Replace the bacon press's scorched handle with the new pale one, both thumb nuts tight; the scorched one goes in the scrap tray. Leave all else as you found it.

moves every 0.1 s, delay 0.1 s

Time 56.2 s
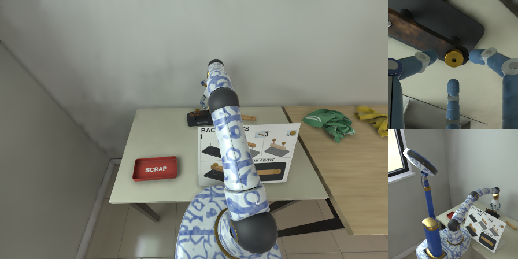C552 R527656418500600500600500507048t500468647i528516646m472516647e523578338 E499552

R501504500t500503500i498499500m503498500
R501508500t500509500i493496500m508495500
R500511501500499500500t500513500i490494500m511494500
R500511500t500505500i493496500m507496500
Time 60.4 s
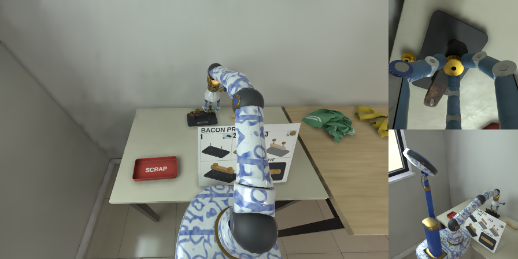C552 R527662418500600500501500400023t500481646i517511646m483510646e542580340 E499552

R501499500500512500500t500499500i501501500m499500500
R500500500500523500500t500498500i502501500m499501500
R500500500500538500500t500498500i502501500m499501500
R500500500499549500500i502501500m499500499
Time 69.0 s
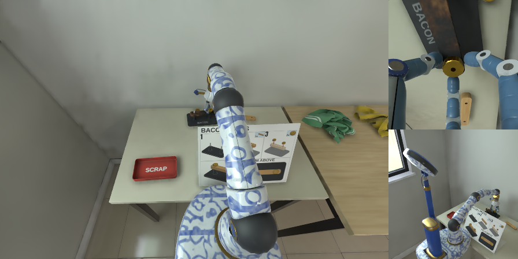C552 R527662418500600500578500563033t500476646i521513646m479512646e525580339 E499552

R500500499500551500500
R501500500500533500500
hold
R500500500500502500500
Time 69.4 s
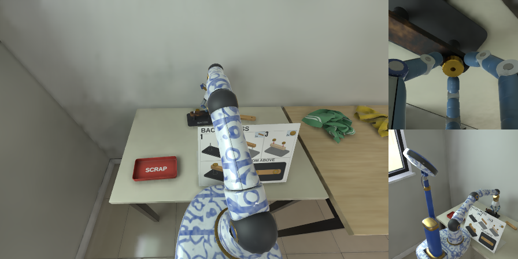C552 R527662418500600500600500508033t500476646i521513646m479512646e522580339 E499552

hold
hold
R500499500500499500500t500502500i499499500m501499500
R500499500500498500500t500504500i497498500m503498500
R500500500500497500500
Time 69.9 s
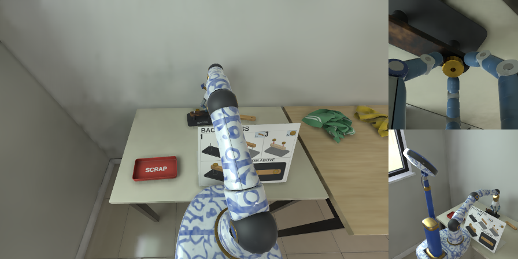C552 R527662418500600500600500508033t500476646i521513646m479512646e522580339 E499552

R500500500500496500500t500504500i497498500m503498500
R500500500500489500500i497498500m503498500
R500499500500479500500t500502499i497498499m503498499
R500499500500464500500t500506497i492495496m508496496
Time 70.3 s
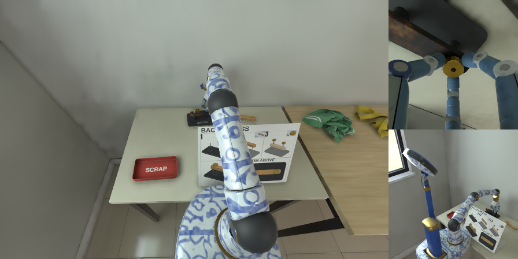C552 R527662418500600500598500521025t500480647i518511646m482510646e523580339 E499552

R500499500501452500500t500511495i487492493m514493493
R500499500501446500500
R500499500500445500500i489492494
R500499500500445500500
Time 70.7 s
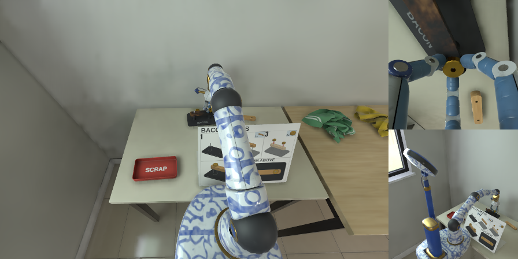C552 R527662418500600500562500579022t500481646i516510645m483509646e526579339 E499552

R500499500501445500500
R500498500501445500500i489493494
R500498500500445500500
R500498500500445500500
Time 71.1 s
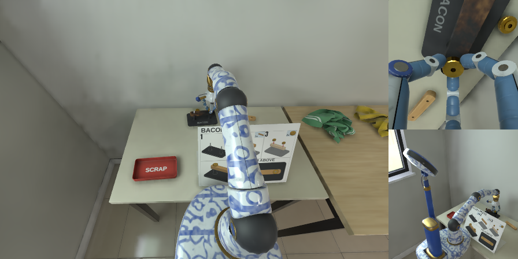C552 R527662418500600500486500599022t500481646i516510645m483509646e530579339 E499552

R500498500501444500500
R500498500501445500500
R500498500500445500500
R500498500500445500500
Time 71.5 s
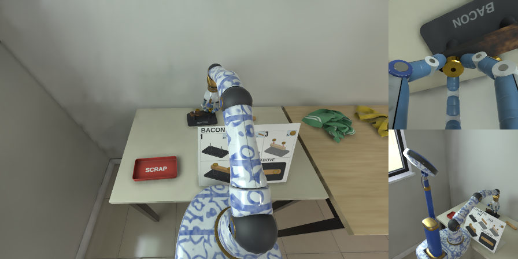C552 R527662418500600500425500566022t500481646i517510645m483509646e533578340 E499552

R500498500501445500500
R500498500501445500500
R500498500501445500500
R500498500500445500500
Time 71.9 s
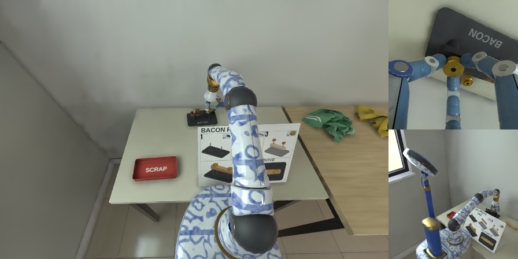C552 R527662418500600500400500492022t500481646i517510646m484509646e536579340 E499552

R500498500500445500500
R500498500501445500500
R500498499501445500500
R501498499501446500500
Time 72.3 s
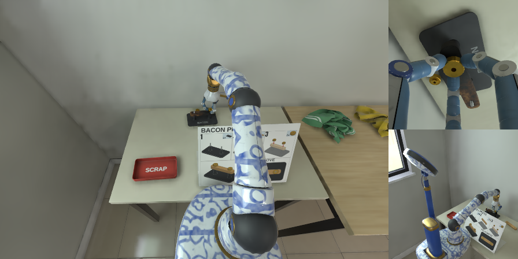C552 R527662418500600500445500416022t500481646i517510646m484510646e541580340 E499552

R501498500501448500500
R501498500500467500500
R500498500500488500500
hold
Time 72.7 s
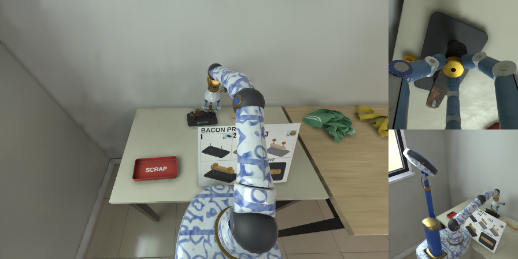C552 R527662418500600500500500400022t500481646i517510645m483510646e543581341 E499552

hold
R500498499500501500500t500507497i491494496m509494495
R501498499500503500500t500502499i497498499m503498499
R501498500500512500500t500499500i500501500m499500500
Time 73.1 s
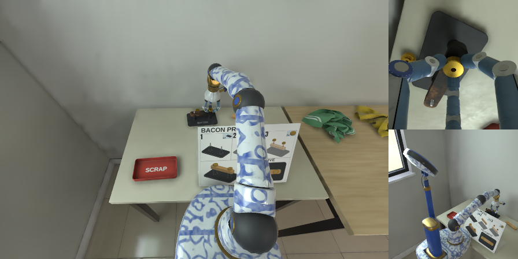C552 R527662418500600500501500400022t500481646i517510646m483510646e543581340 E499552

R500498500500523500500t500499500i501501500m499501500
R500499500500537500500t500498500i502501500m499501500
R500500500499549500500t500498500i502501500m498501500
R500500499499554500500i502501500
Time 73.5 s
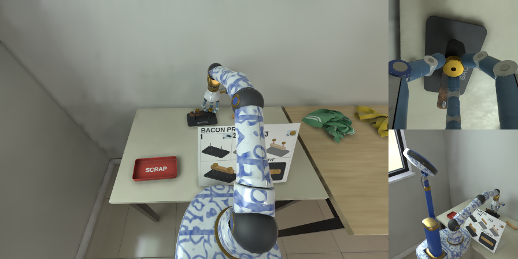C552 R527662418500600500460500408027t500479646i519511646m481512647e541580340 E499552

R499500499499555500500t500498500i501501500
R500500500500555500500t500498500i501501500m499500500
R500500500500555500500i501501500
R500500500499555500500t500499500m499501500
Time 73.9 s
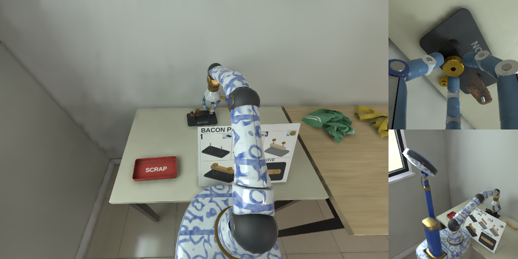C552 R527662418500600500406500465031t500476646i520512646m480512647e537579340 E499552

R500500500499555500500t500499500
R500500500500555500500i501500500
R500500500500555500500m499500500
R500499500499554501500
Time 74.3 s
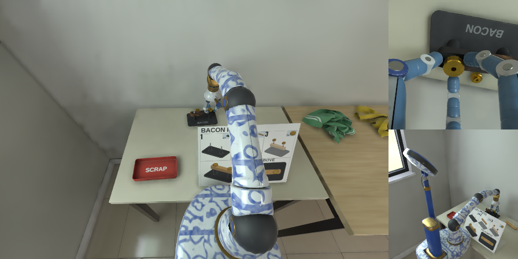C552 R527662418500600500406500535033t500475646i521512646m479513647e535578340 E499552

R500500500499555501500
R501500500500555500500
R500500499500554500500
R500500499499554500500
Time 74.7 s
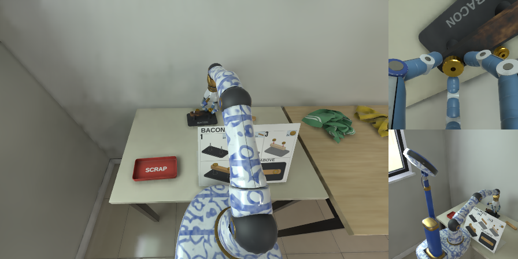C552 R527662418500600500469500595034t500475646i521512646m478512647e530578339 E499552

R500500500499555500500e488503500
R500500500500555500500
R499500500500555500500
R500500500499555500500
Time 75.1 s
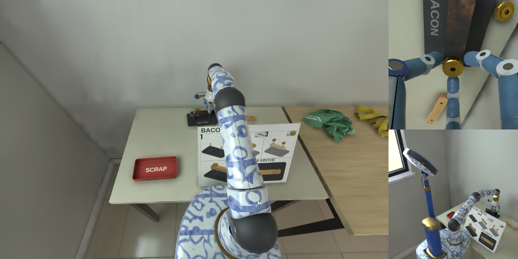C552 R527662418500600500547500588034t500475646i521512646m478512647e526579339 E499552

R500500500499555500500
R500500499500555500500
R500500499500551500500
R501499500500532500500
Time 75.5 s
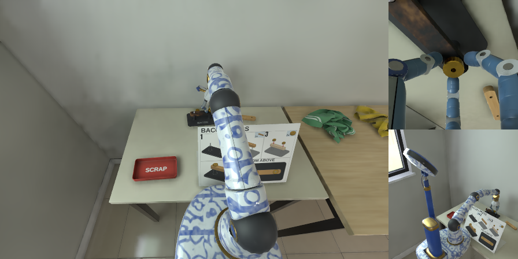C552 R527662418500600500596500527034t500475646i521512646m478512647e523580339 E499552

R500500501500512500500
R500500500500502500500
hold
Rt500502500i499499500m502499500
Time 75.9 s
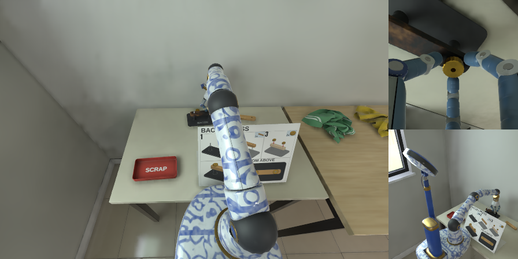C552 R527662418500600500600500508034t500475646i521512646m478512647e523580339 E499552

R500499500500499500500t500504500i497498500m504498500
R500499500500498500500m504498500
R500500500500498500500t500504500i496498500m504498500
R500500500500496500500t500499500i500501500m501499500
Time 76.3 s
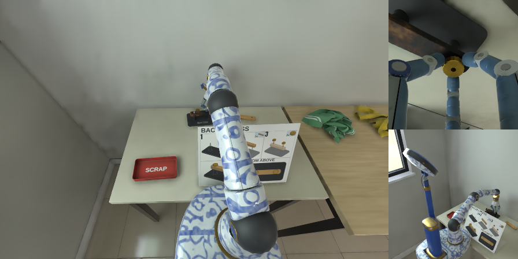C552 R527662418500600500600500510027t500479646i519511646m481511647e523580339 E499552

R500500500500488500500t500504498i495497498m506496497
R500500500500479500500t500508496i489494495m512493494
R500499500501464500500t500508497i490494496m511494495
R500499500501452500500m510496496
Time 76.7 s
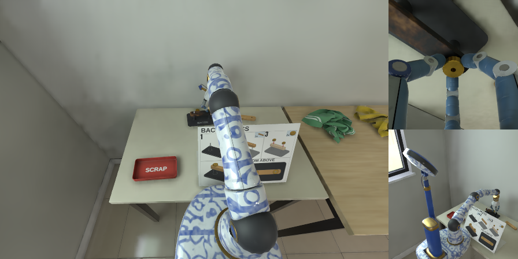C552 R527662418500600500591500540023t500481645i517511646m482508646e524580339 E499552

R500499500500446500500i492494496m512496495
R500499500500445500500t500508497i490492495m513495494
R500499500501445500500t500509496i489492494m515495493
R500499500501445500500t500510496
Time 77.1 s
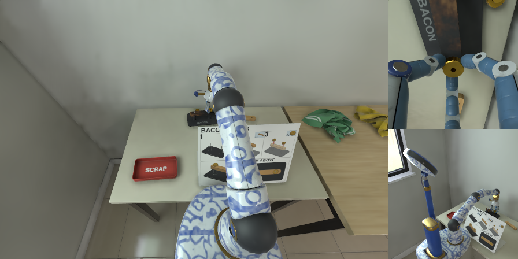C552 R527662418500600500535500594023t500481646i517510646m482508646e527579339 E499552

R500498500500445500500
R500498500500445500500i488491494
R500498500500446500500
R500498500501445500500
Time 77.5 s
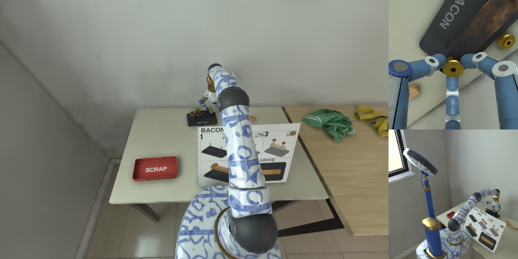C552 R527662418500600500466500594023t500481646i517510646m483509646e530579339 E499552

R500499500501445500500
R500498500501445500500
R500498500500444500500
R500498500500445500500
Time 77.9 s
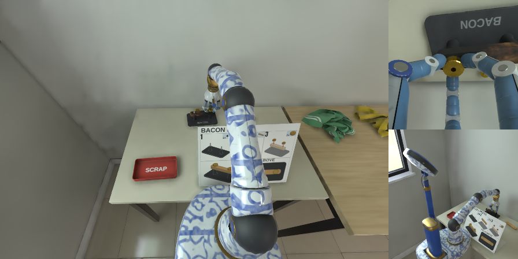C552 R527662418500600500405500531023t500481646i517510646m483509646e535579340 E499552

R500498500501445500500
R500498500501445500500
R500498500501445500500
R500498500501445500500
